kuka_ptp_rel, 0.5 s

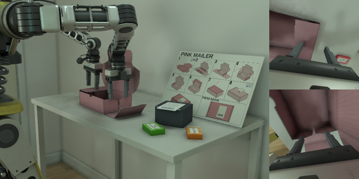R joints 93 22 -116 87 -86 65 -24, 470 -90 878, 1 1 -100, 100 -4 1, 72. L joints 97 25 -120 87 -84 68 -123, 477 141 891, 0 8 -100, 4 100 8, 72. Torso joints 446. Base. Camera -326 -1181 1172, 62 76 -19, 78 -63 0

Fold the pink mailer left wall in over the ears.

R: PTP_REL {A1 0.16, A2 0.00, A3 0.05, A4 0.12, A5 0.07, A6 0.14, A7 0.08}
R: GRIP(73.3)
L: PTP_REL {A1 -4.49, A2 2.28, A3 -0.28, A4 0.23, A5 -0.82, A6 -11.27, A7 -1.51}
L: GRIP(58.0)
SET_torso({t1 -1.2})
